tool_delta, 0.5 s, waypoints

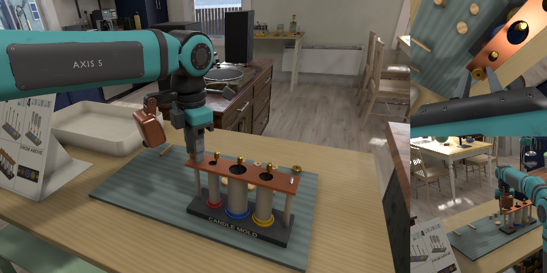R -40 314 507, 0 100 0, 47 0 -88, 35. Camera 489, -2 48 88, 100 5 0

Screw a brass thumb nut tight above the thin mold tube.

R500500500500500512481
